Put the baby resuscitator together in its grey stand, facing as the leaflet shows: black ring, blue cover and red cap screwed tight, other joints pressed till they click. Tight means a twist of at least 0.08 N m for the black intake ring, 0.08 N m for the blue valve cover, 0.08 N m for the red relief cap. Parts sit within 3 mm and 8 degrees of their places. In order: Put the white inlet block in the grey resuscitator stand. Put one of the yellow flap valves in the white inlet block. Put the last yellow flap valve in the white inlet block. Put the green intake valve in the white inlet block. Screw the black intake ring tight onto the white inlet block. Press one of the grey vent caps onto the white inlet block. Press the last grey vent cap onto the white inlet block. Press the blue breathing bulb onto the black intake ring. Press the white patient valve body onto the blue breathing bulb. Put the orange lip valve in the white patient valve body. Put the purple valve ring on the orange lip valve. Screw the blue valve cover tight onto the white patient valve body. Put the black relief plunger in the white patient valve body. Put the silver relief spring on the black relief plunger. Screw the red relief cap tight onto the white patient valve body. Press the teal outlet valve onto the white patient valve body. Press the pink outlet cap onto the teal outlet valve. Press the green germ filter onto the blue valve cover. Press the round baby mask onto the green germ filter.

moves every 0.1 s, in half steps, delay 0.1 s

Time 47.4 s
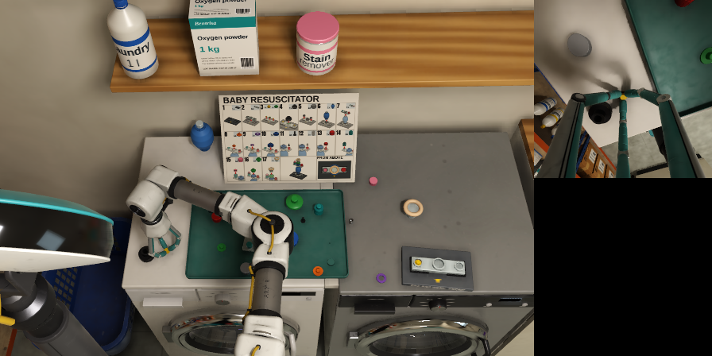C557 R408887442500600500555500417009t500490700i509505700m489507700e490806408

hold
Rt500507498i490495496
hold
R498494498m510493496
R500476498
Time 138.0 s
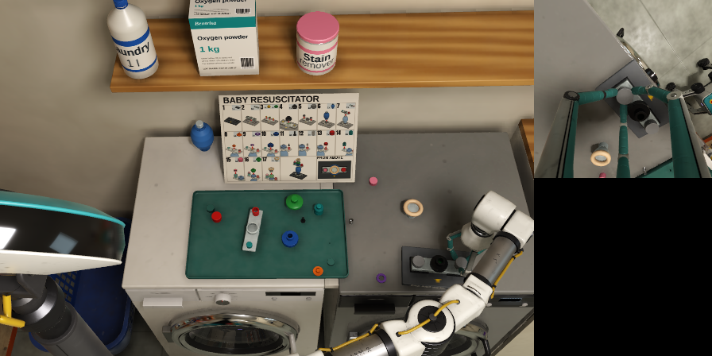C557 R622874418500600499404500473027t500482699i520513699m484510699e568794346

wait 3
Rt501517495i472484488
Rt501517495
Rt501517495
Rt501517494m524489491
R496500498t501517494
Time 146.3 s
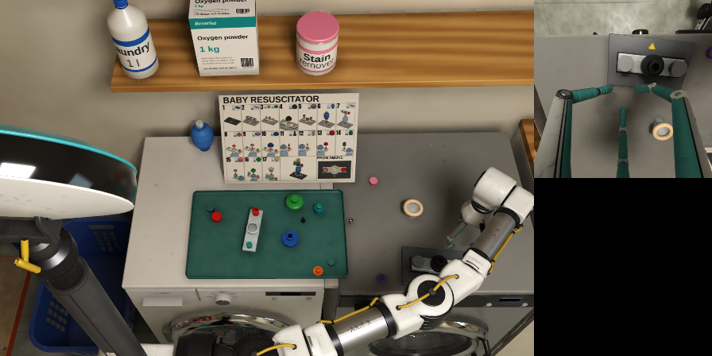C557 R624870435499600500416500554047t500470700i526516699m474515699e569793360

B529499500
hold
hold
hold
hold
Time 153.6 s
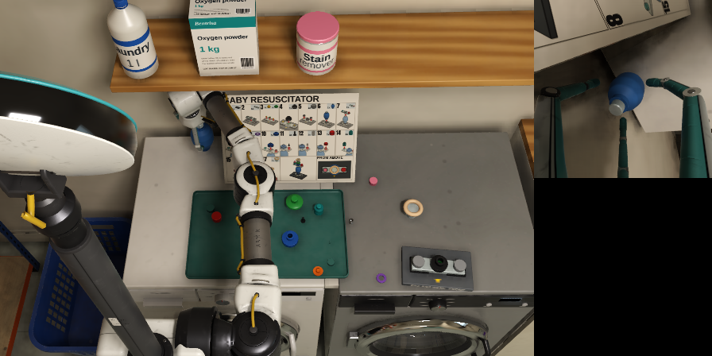C557 R433868537502594534415520451099t500444700i549528699m452528699e479795437

hold
hold
hold
R498498496t500502500i497498500m502498500
Rt500505500i495497500m504497500
Rm504497500
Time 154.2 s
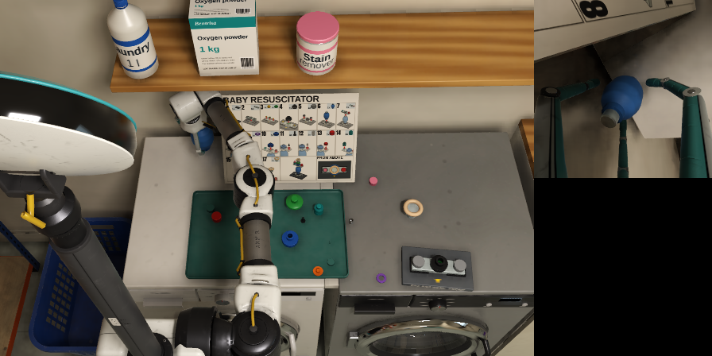C557 R433873537502594534415520451098t500444700i548528699m452528699e479798436

Rt500505500i495497500m505498500
Rt500505500i495497500m505498500
Rt500505500m504498500
Rt500505500i496498500m504497500
Rt500505500i496498500m504497500
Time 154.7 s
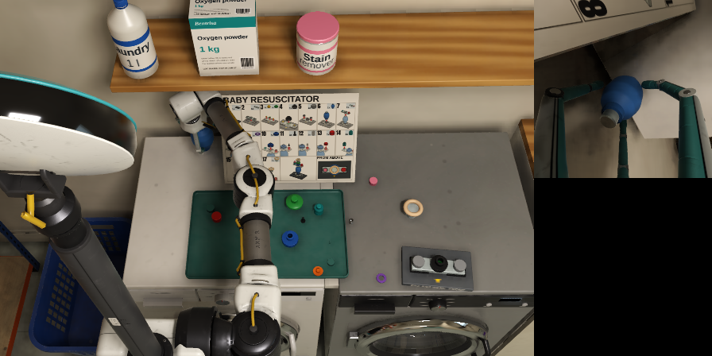C557 R433873537502594534415520451081t500453700i540523699m459524699e479798436

Rt500505500i496498500m504497500
Rt500505500i500500501m504498500
Rt500503500i497498500
Rt500509498i487492498m511494498
Rt500515497i479487495m519488496
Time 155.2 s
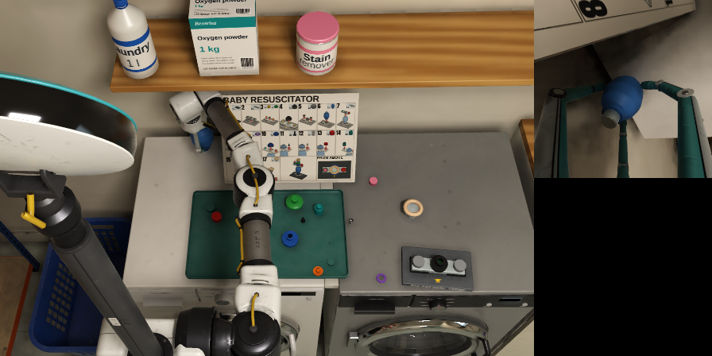C557 R433873537502594534415520451074t500457700i539523700m463522699e479798436

Rt500517496i477486495m522487495
Rt500516497
hold
R500494496
R500476496
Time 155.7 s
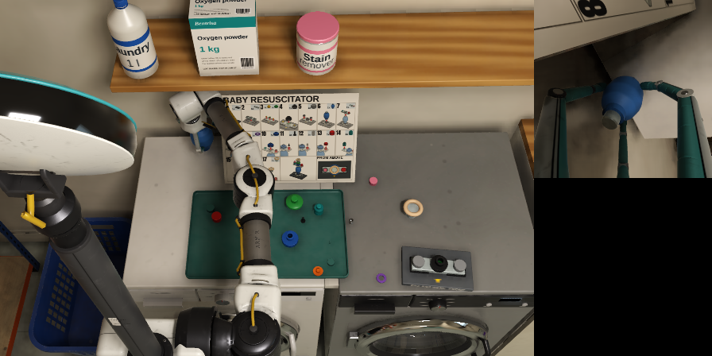C557 R433873537502594534415520451071t500459699i537522699m464521699e479798436

R500454494
R496444474
R495448448
R496468412
R495482388
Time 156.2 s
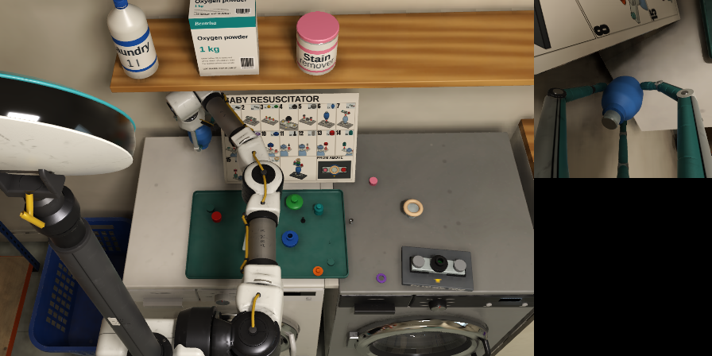C557 R432864532502594535415520451071t500459699i537522699m464521699e484794437

R494494380
R495498390
R494500416
R494500442
R496498468
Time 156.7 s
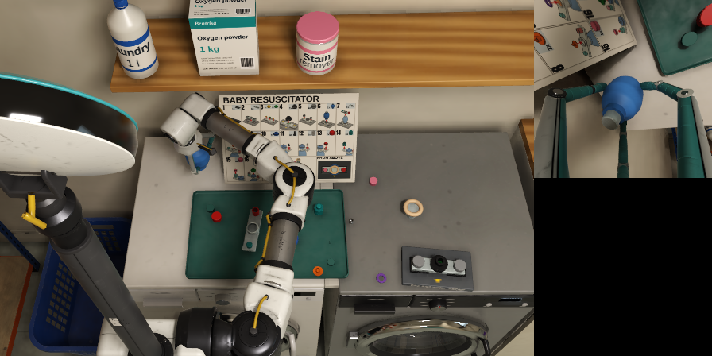C557 R431863510502594535415520451071t500459699i537522699m464521699e503793434

hold
Rt500515498i477487495
R498498498
hold
hold
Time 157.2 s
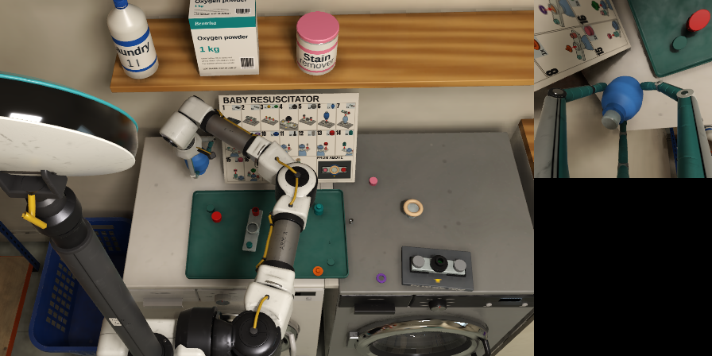C557 R431863507502594534415520451071t500459699i537522699m464521699e504793433

hold
hold
R496498498m522488496
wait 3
B499500500
B491498500
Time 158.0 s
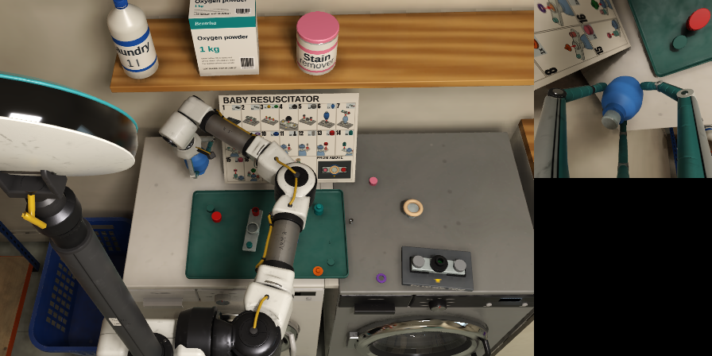C557 R431864507502594534415520451071t500459699i537522699m464521699e504793434

R498496498 B477494500
B462490499
B453488499
B451488499
B457490499
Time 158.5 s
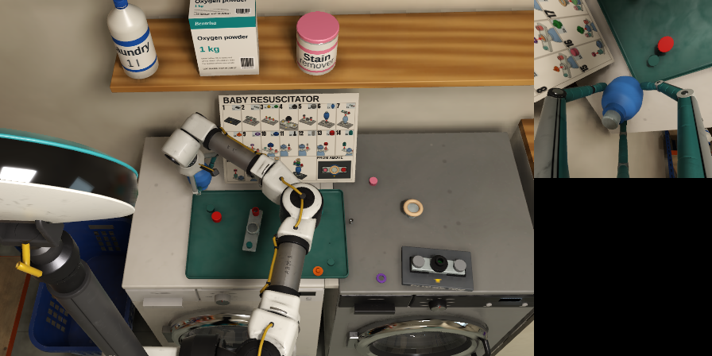C557 R435863490502594534415520451071t500459699i537522699m464521699e507793419

Rm522489495 B468493499
B484497499
hold
hold
hold
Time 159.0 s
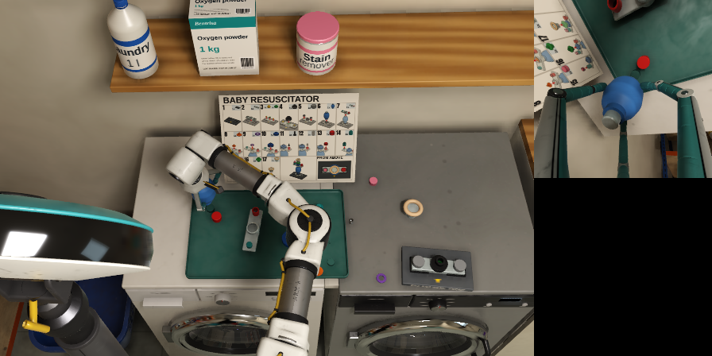C557 R437864479502594534415519451071t500459699i537522699m464522699e509793405

hold
hold
R502498498
hold
hold
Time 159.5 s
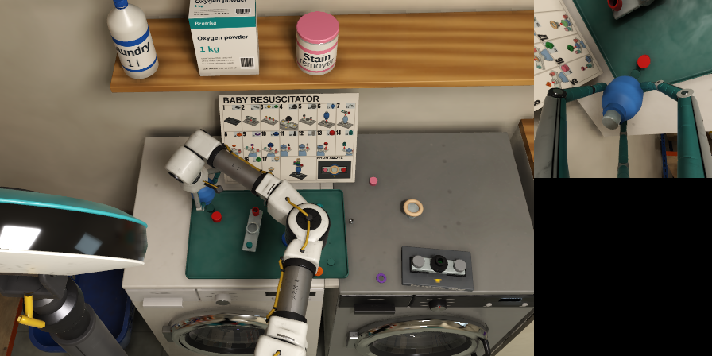C557 R437864479502594534415520451071t500459699i537522699m464522699e510793405

Ri476488495
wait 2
R504478496
R515460491500502500500
R541454483500506500500
R572464471500510500500
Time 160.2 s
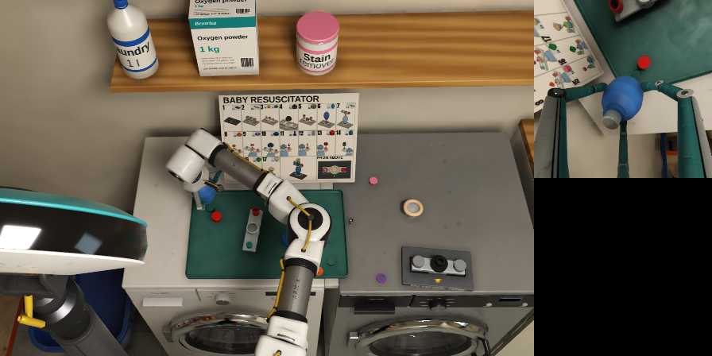C557 R438861479502594534415520451071t500460699i537522699m464522699e511791404

R603476460498514500500
R627482453498516500500
R639484450496518500500
R643486448498518500500
R643486448498518500500
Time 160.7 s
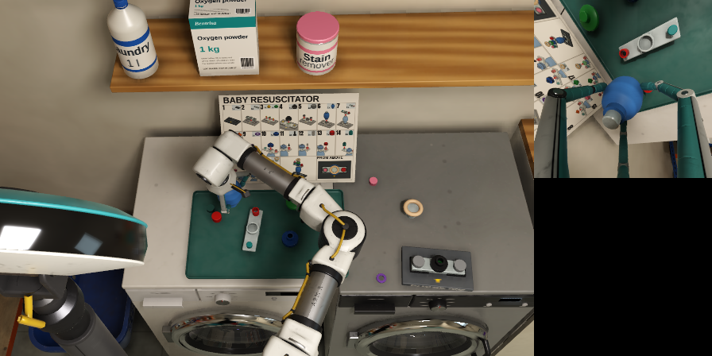C557 R462855470505594533410519460071t500460699i537522699m464522699e531789396

R642486446498518500500
R642486446496518498500e600496415
R642486446498518498500e590490411
R643486448498520498500
R643486448498520500500
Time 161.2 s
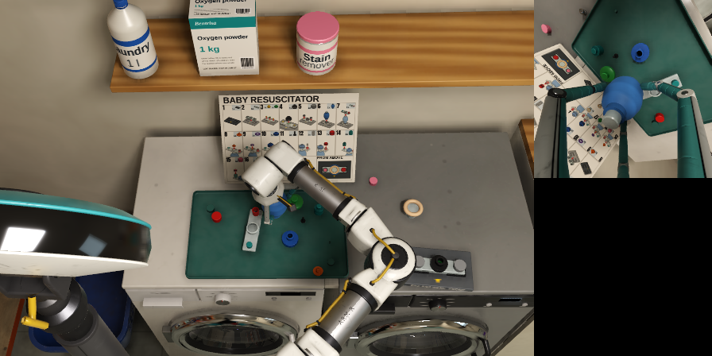C557 R495853459509595531406518473071t500460699i537522699m464522699e555788378

R642488446498520500500
R643488448498518500500
R641486448500518498500
R641484448500518498500
R642486446500518498500
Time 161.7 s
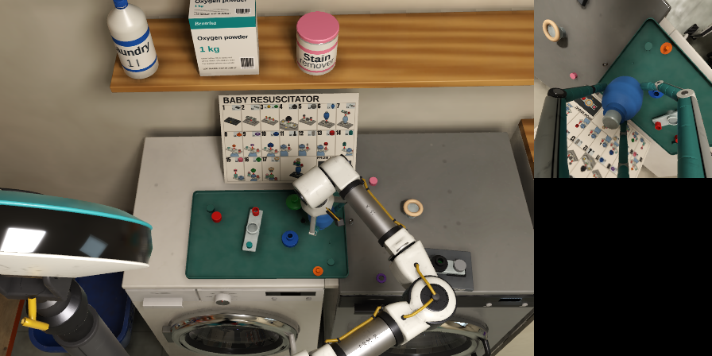C557 R528851447513595529402518487071t500460699i537522699m464522699e571788355

R642486446500518498500
R642486446500520498500
R643486448500520498500
R643486448500520498500
R643486448500518498500t501514498i476487494m522488495
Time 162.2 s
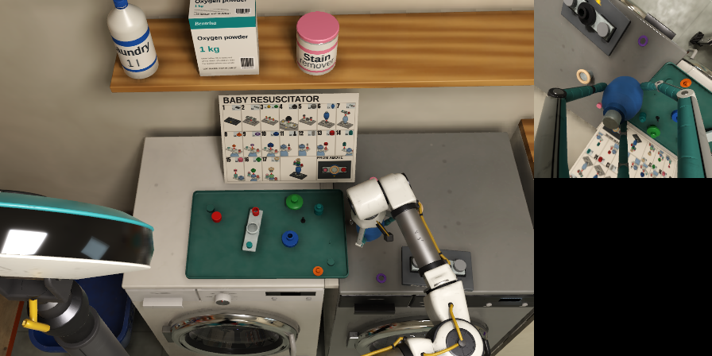C557 R560848435518595527402518501071t500460699i537522699m464522699e579789333

R643484448502518498500
R641484448502518498500
R631488451502518498500
R617496456502516498500
R592518465502512498500
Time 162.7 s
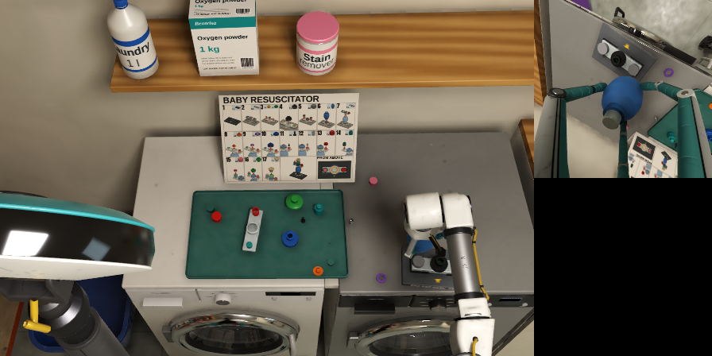C557 R593846424522594525403519515070t500459699i537522699m464522699e581789317

R564536475502510498500
R533546484
R513538491
R502522496
hold
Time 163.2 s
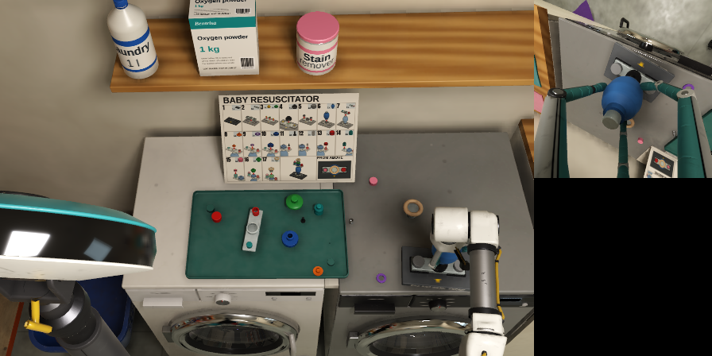C557 R607853418524594524404519522070t500459699i536522699m464522699e581789312

hold
hold
hold
hold
R496496498
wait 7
R500500502498500504500
R500504504496500506500
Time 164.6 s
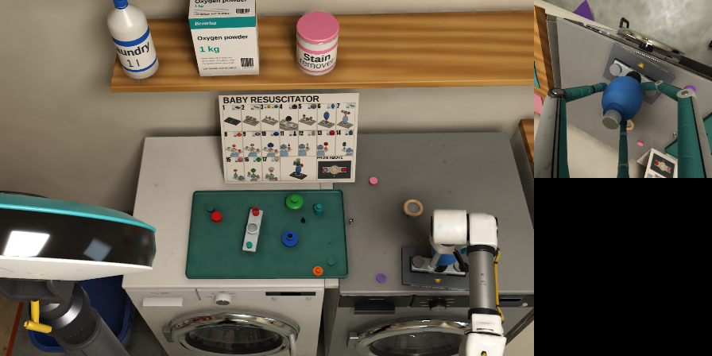C557 R607855419525594524404520522070t500459699i536522699m464522699e581789312

R500508504496500506500
R500508502498498504500
R500504498498490502500
R500502496500482500500
R500500498500478498500
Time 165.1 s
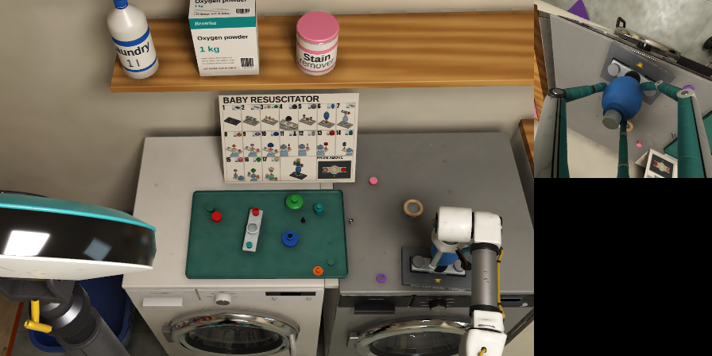C557 R608857419520595522403516519070t500459699i536522699m464522699e581790314

R500498498500476500500
R498496498500476500500
R498498496500474500500
R498498494502474500500
R500498494502474500500
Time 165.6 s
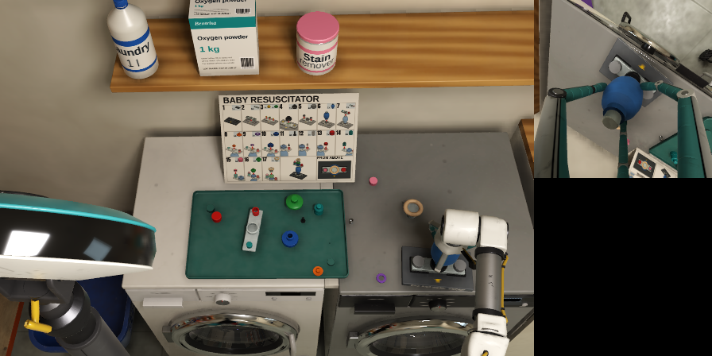C557 R608857420516595525401516501070t500459699i536522699m464522699e581790313

R502496496502476500500
R502498498500476500500
R500498498500476500500
R498498498500476500500
R498498498500484500500
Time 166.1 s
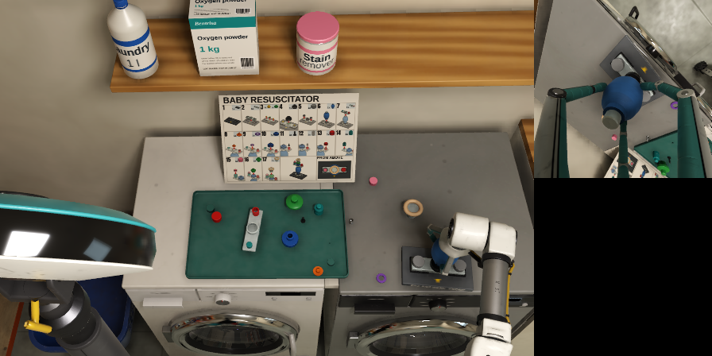C557 R608858419511595528403516482070t500459699i536522699m464522699e581789311

hold
hold
R496496498
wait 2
R496500498
R496506498
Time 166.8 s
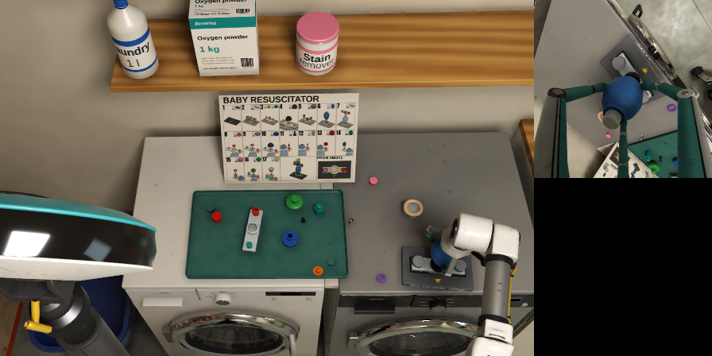C557 R608858419509595529404516476070t500459699i536522699m464522699e581789311

R498510496
R498512498
R498510498
R498510498
R498512496
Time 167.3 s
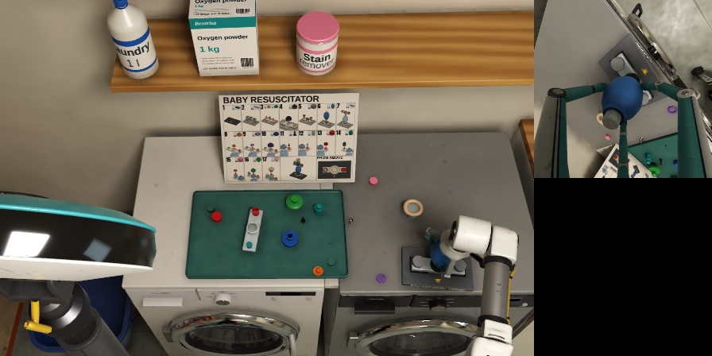C557 R608861419509595529404516476070t500459699i536522699m464522699e581790311

R498516498500498500500
hold
hold
Ri477489495m524490495
hold
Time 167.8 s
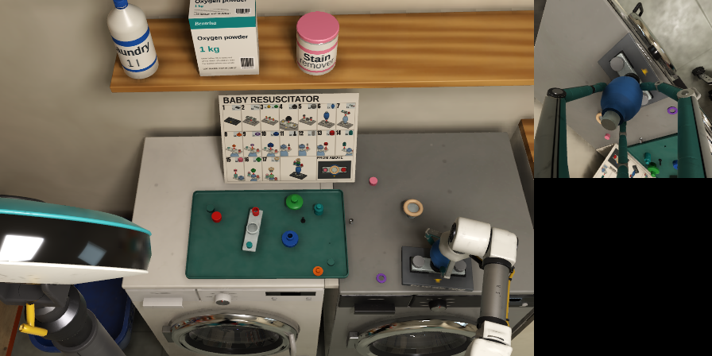C557 R608861419509595530405517475070t500459699i536522698m464521699e581790311

hold
R498506498
R498500498
R498494498
R498490498i478488495m524490495
hold
R498492498
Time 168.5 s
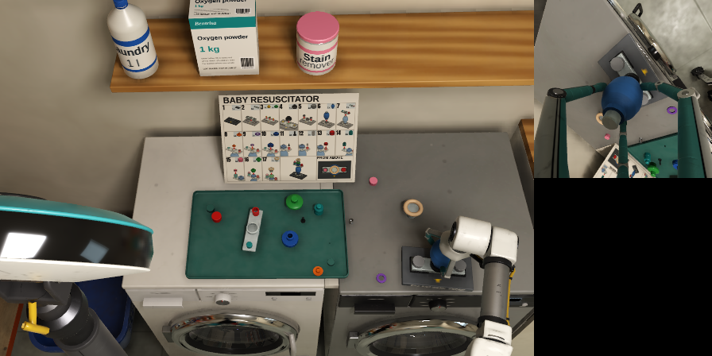C557 R608861419509595529405516475070t500459699i536522698m464521699e581790311

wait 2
R498496498i477486495m523489495
R498498498t500510499i482490497m517492497
Rt500503500i494496499m506497499
Rt500499500i501500500m499500500
Rt500499500i501501500m499500500
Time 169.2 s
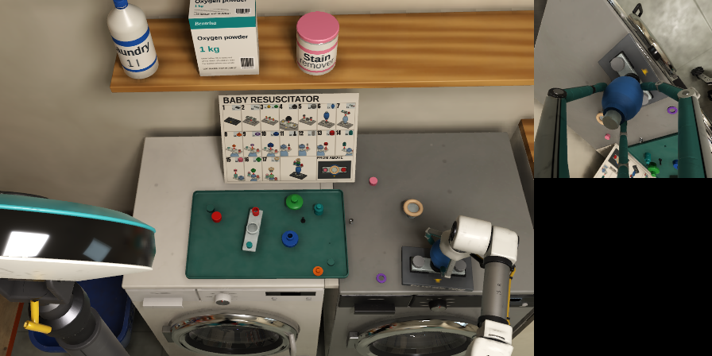C557 R608861419509595529405516475073t500459699i538523699m463523699e581790311

Rt500498500i501501500m499501500
Rt500498500i501501500m499501500
Rt500494500i505502500m495503500
Rt500493500i506502500m495502500
Ri504501500
hold
Ri500499501
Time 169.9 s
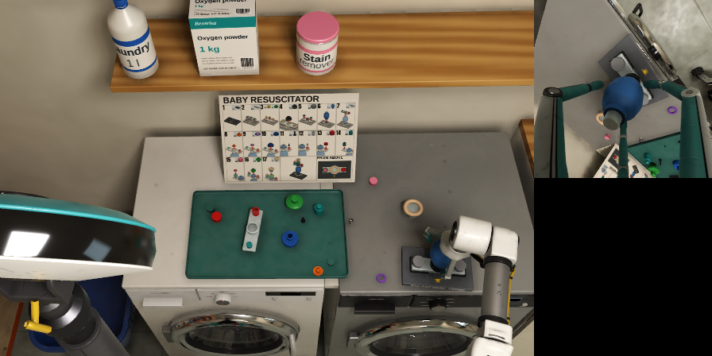C557 R608861419509595529405516475087t500450699i544526699m457525699e581790311

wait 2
R496474496
R496448496
R496410498
R496384498t500503501i498499500m502498501
R486374503t500509501i493496500m507495501
R470386506498496498500t500512500i490494500m510494500
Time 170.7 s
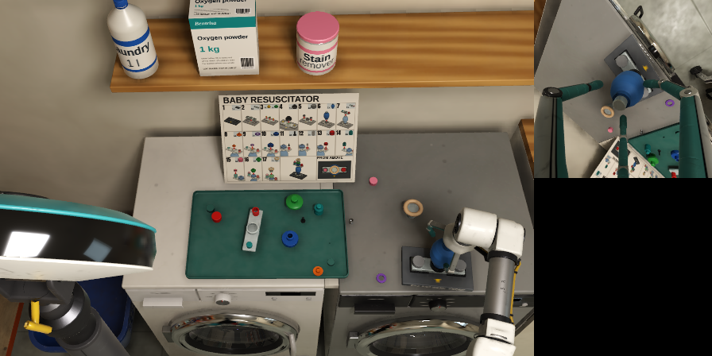C557 R608848419509595529405516475086t500451699i544525700m457525699e581789311

R439426514494492498500t500512500i490494500m510494500
R407468523492488497500t500505500i496497500m505497500
R378504531490486497500t500503500i495497500m504498500
R362522536490482497500t500504499i495497499m505497499
R352530537490482499500t500509498i489494498m511494498e494504559
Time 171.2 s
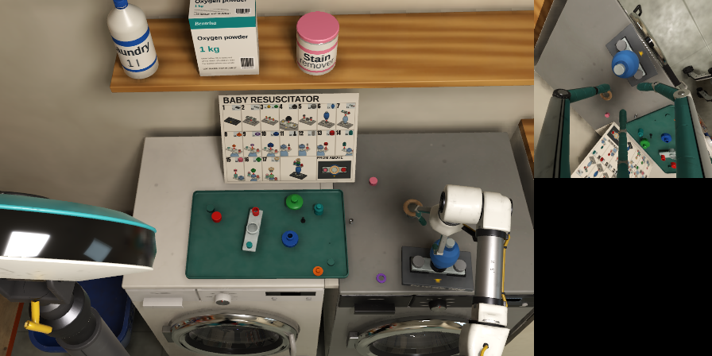C557 R594834423508596526407517468059t500465700i532518700m469518700e581788319

R350532537488480499500t500499500i499500500m500501500e493502567
R350532537490480501500t500496501m496502501e487502573
R350532537490480501500e482504584
R350532537490480501500
R350532537490480501500
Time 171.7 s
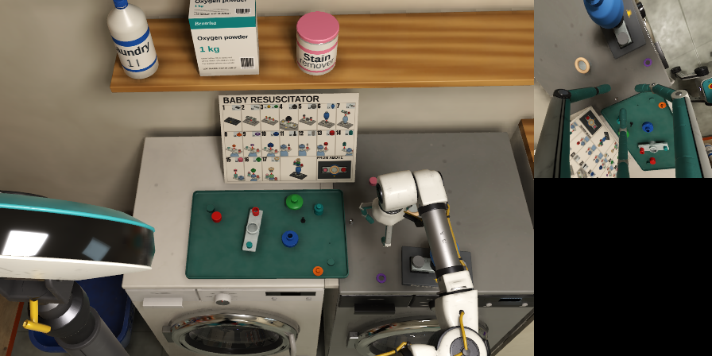C557 R561842432506598519413515454054t500466700i529517699m471517700e579789334

R350532539490480501500
R350532539490480501500
R350532539490480501500
R350532537490480501500
R350532537490480501500
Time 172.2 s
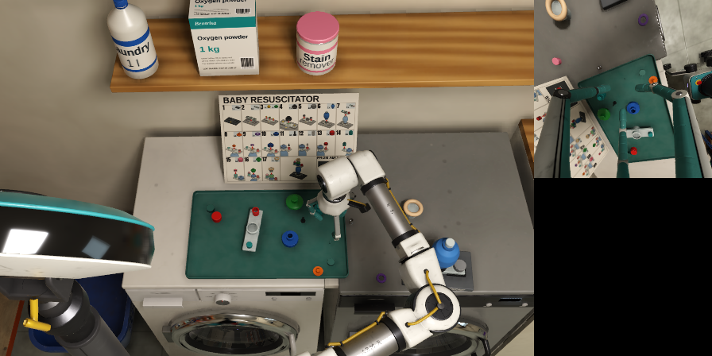C557 R528850441504599512421510440054t500466700i529517699m471517700e570791357

R350532537490480503500e427510599
R350532539490480503500e419512596
R354532539492480503500
R360532534492482503500
R374536531494484502500
